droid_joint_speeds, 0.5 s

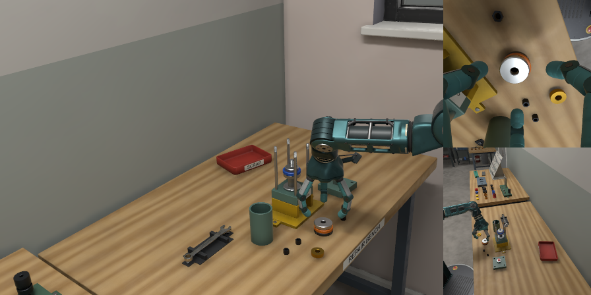R joints -46 4 82 -40 -78 -98, 358 192 76, 0 0 -100, -87 50 0, 78, tips 0 -47 153, 41 24 153, -41 24 152. Torso joints 845. Base. Camera -562 748 729, 87 -28 -41, -33 -94 -7

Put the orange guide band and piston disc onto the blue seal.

[0.02, 0.09, -0.46, -0.07, 0.30, 0.24, 0.60, 0.000, 0.018, 0.000, -0.014, -0.009, 0.000, 0.013, -0.008, 0.000, 0.000, 0.000, 0.000, 0.000]
